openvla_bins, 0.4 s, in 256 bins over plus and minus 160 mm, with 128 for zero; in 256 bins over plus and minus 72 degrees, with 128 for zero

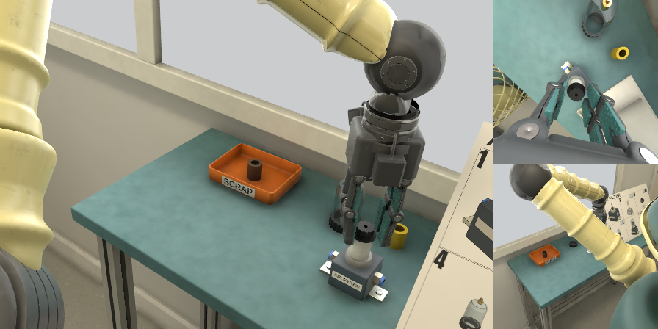R 160 79 706, -6 84 54, 100 7 -1, 34. Camera 1353, 5 -84 -54

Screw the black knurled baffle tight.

128 128 128 132 57 82 78
